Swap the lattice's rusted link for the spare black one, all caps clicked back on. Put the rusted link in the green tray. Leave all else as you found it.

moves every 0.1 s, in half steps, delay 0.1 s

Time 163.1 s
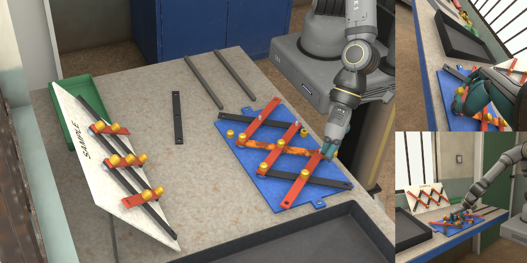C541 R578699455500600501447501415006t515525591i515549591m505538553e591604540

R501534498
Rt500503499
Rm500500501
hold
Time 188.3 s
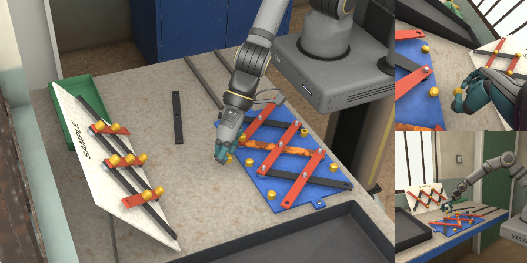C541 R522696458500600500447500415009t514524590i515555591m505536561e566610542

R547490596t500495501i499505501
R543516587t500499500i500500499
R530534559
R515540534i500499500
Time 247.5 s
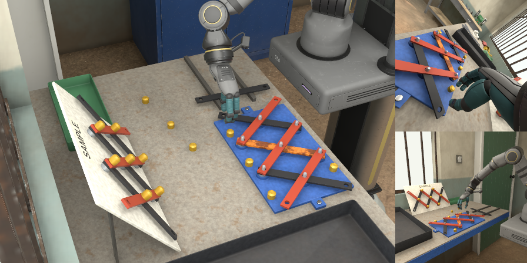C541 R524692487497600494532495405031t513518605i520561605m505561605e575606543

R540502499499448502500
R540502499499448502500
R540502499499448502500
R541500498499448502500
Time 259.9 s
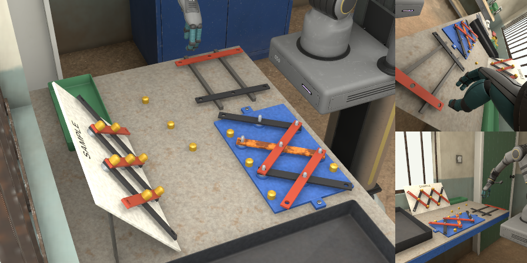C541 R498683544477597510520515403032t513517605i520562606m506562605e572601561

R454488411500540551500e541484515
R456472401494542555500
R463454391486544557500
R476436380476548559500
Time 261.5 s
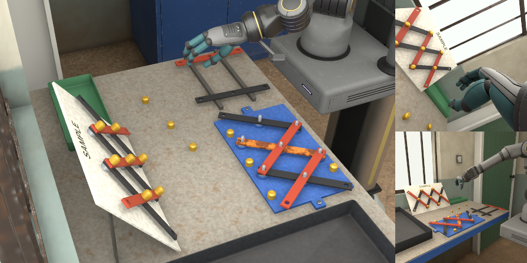C541 R510659482450586512414453478032t513517605i520562606m506562605e586600550

R651574444467562449500e521530428
R650568456475560450500e523532433
R641560470484558455500e524532441
R623548484490558462500e523532447
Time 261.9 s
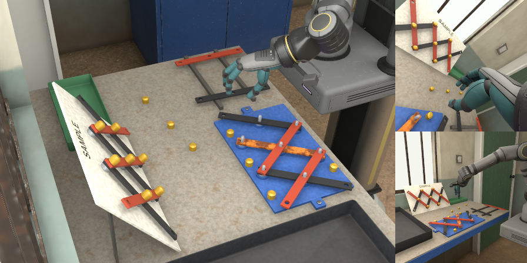C541 R533670473477597507404477515032t513517605i520562606m506562605e590605539

R603538494495556469500e520530454
R581526501498550477500e517526459
R562518505502542483500e513522468
R544512506502532487500e509518476
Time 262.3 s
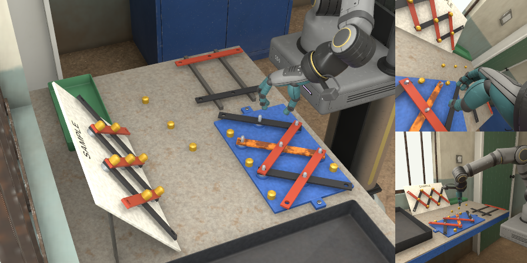C541 R550676472495600507410493543032t513517605i520562606m506562605e593609533

R527506504502522492500
hold
hold
hold
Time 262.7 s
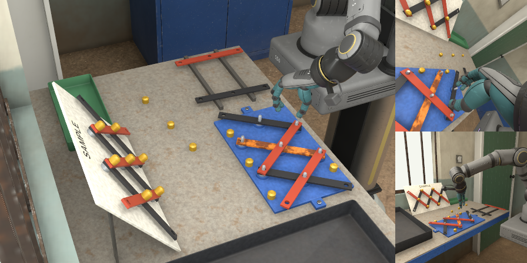C541 R555677472501600508415496553032t513517605i520562606m506562605e593610531

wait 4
R496500503
hold
hold
hold
R499500502t500501500i500499500m500499500
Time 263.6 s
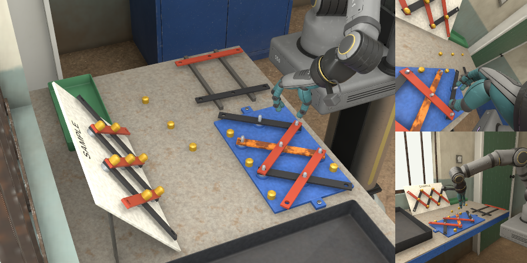C541 R555677472501600508416496554032t513517605i520562606m506562605e593610531

R499516502
R499534502
R499562502
R499580502
R499588502501500498500
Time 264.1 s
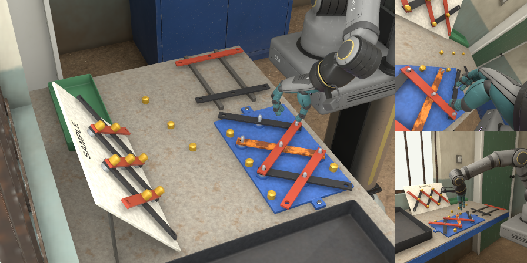C541 R555683472501600508416496554031t513517605i520561606m506561605e593612529

R499586502
R499572502
R499556502500500500500
R498536504
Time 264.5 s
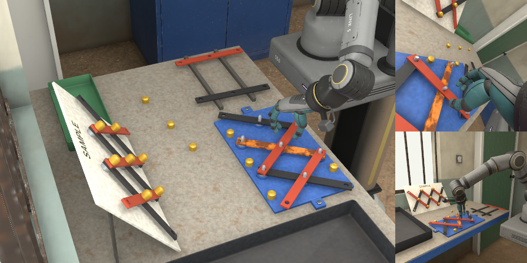C541 R555695472501600509416496554031t513517605i520561606m506561605e593616525

hold
R499506502
hold
hold
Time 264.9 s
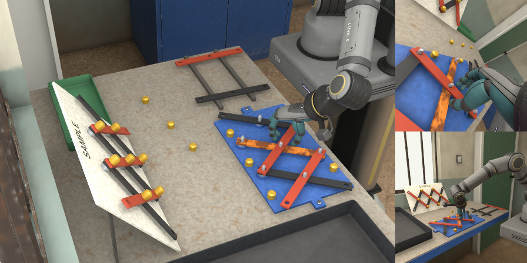C541 R555699473501600509416496554030t513518605i520561606m506561605e593616525

hold
R497500501500498500500t500503500i500495500m500497500
Rt500505500i500493500m500495500
Rt500505500i500493500m500495500
Rt500505500i500493499m500495500
Rt500505500i500493499m500495500
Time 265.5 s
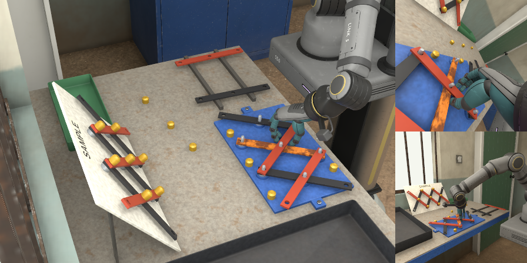C541 R555699473501600509415496553020t513522605i520554606m506556605e593616525

R498498499498500499500i500493500m500495500
Rt500499500i499499500m500495500
Rt500503499i499497499m500499499
Rt501514496i498493497m499496498
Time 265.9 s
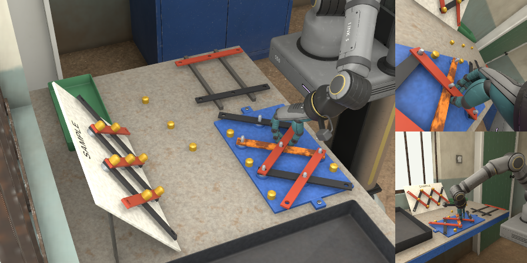C541 R555699472501600509415496553016t513522605i521552606m506552606e593616525

Rt502523492i498489496m499492496
Rt503528489i497486495m499489495
hold
Ri498485494m499489494
Rt503525490
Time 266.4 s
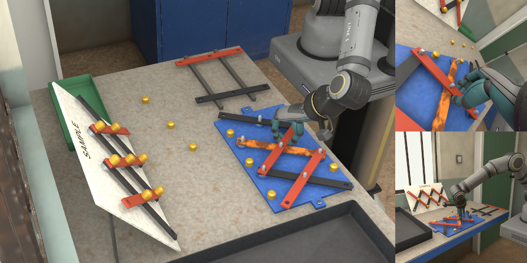C541 R555699472501600508415496553013t513526604i519551606m505552605e593616525

Rt504525490
Rm500489495
Ri497488495
hold
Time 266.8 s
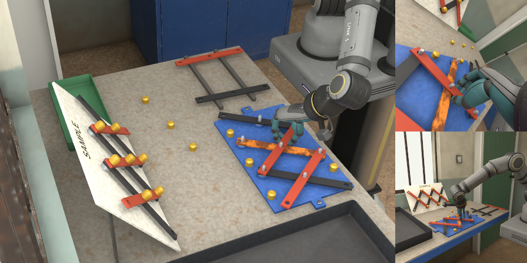C541 R555699472501600508415496553013t513525605i521551606m506551605e593616525

Rt503526489
Rt502526489
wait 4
R498494504494500504500
R500488504490500506500
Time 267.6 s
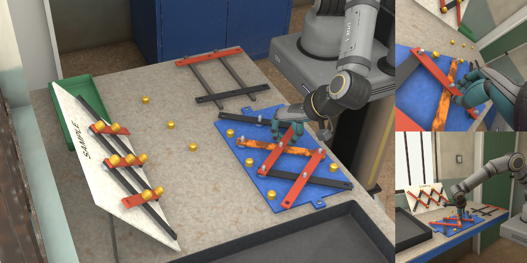C541 R555699472501600508415496553013t513526604i521551606m506552605e593616525

R500482504484498510500
R502476505481498513500
R501472503484498510500
R499468502
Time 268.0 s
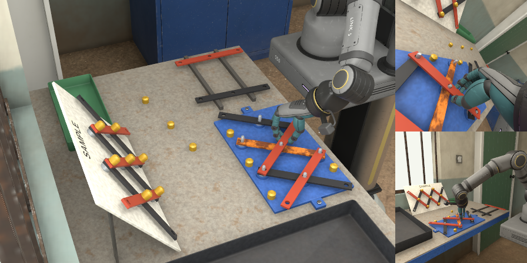C541 R555697473496600501415496553013t513526604i521551606m506552605e595612529

R499468502
R499468502
R499476502
hold
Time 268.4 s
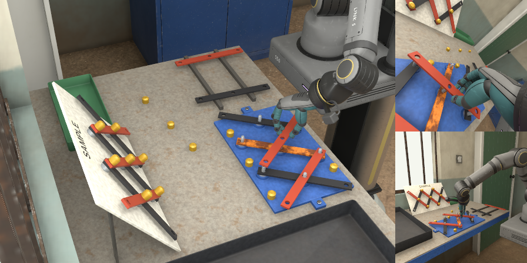C541 R555692473494600498415496552013t513526604i521551606m506552605e595610531

hold
hold
hold
R490498515498504499500
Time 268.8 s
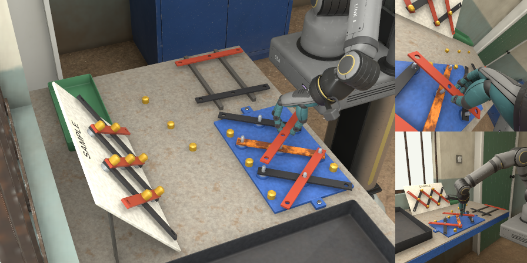C541 R555691473494600498415496552013t513526604i521551606m506552605e595610531

R482498533498508499500
R471498557498514499500
R463498578501518498500
R452498599501524498500
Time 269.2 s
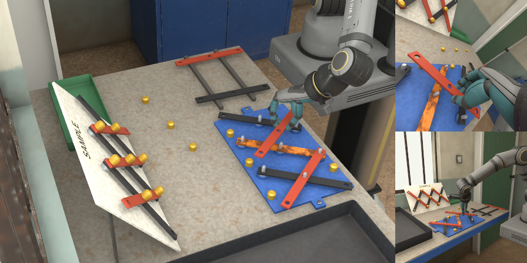C541 R552691479494600497418497557013t513526604i521551606m506552605e594608535

R444498617501528498500
R438498630499532497500
R434498637500532496500
R433500639500532496500
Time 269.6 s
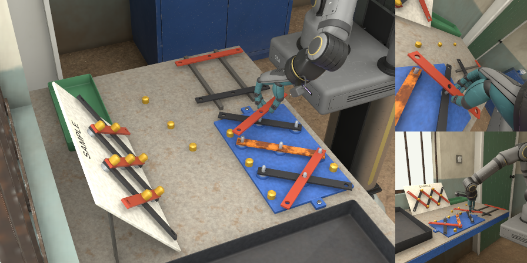C541 R543691497495600498427498569013t513526604i521551606m506552605e591603543

R433500641502532496500
R433500639502534496500
R433498639502534496500
R433498639500534496500
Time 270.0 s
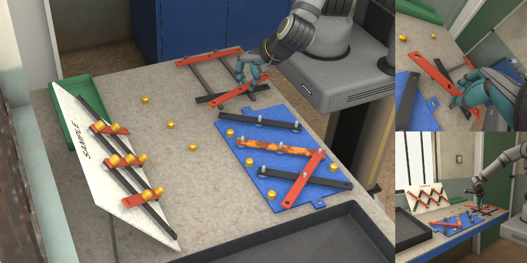C541 R533691518497600499440499580013t513526604i521551606m506552605e588599552

R433498639502534496500
R434502637501532498500
R439508626501530498500
R455528598501526498500
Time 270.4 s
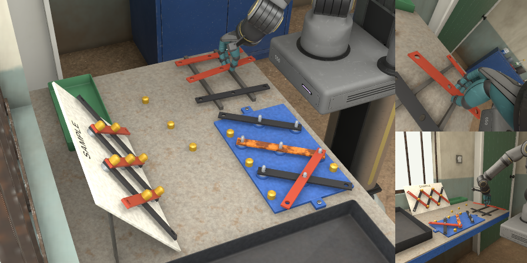C541 R524691538499600499455500589013t513526604i521551606m506552605e586598558

R470550563501520498500
R484558532501514498500
R491554514
R497536505
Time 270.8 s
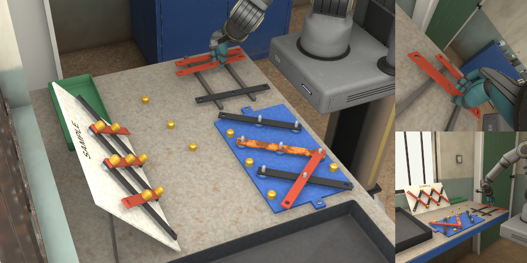C541 R520699546500600500463500593013t513526604i521551606m506552605e582600553

hold
hold
hold
hold
Rt502513496i499494498m499494498
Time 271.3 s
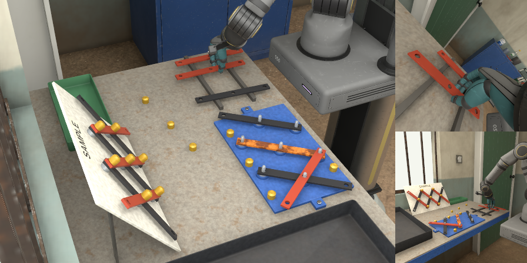C541 R520701546500600500464500593013t513526604i521551606m506552605e582600551

Rt501500500i500500501m500499500
Rt500499500i500501500m500501500
Rt500499500i500502500m500502500
Rt500499499i500502499m500502499
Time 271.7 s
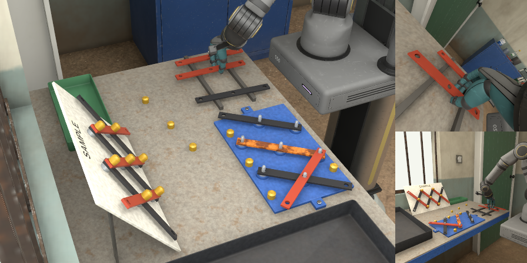C541 R520701546500600500463500593017t513523605i521553606m506553605e582600551

Rt500498500i500503500m500503500
Rt500493500i500508500m500508500
Rt500495500i499507500
Rm500505500
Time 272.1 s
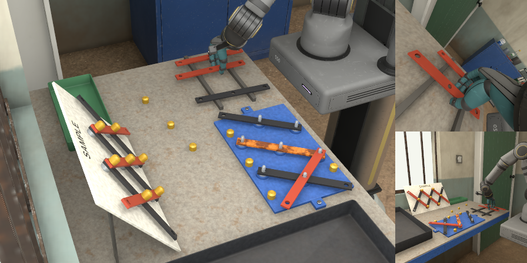C541 R520701546500600500464500593028t513518605i521559606m506560605e582600551

hold
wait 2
R499490502
R499470502500498500500
R504456487500496500500
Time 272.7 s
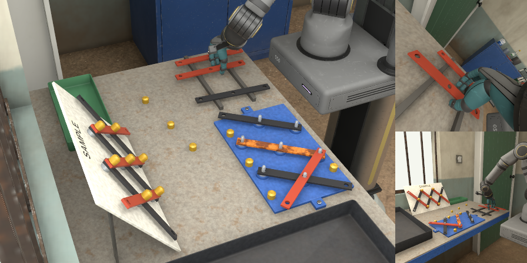C541 R520700547500600500463500593031t513517604i520561606m506561605e582600552

R516450461500490500500
R532458429503484499500
R547474398503478499500
R556486378504476497500
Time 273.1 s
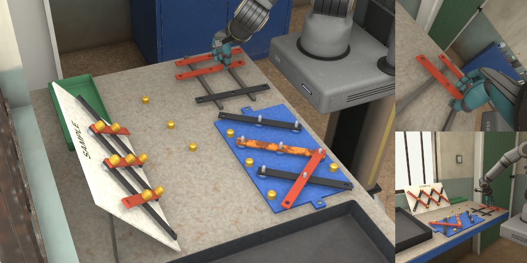C541 R524694538500600501457499590031t513517604i520561606m506561605e585599555

R562496366504474497500
R564498362504474497500
R565500360503474499500e520522436
R565500360501474498500e521526433
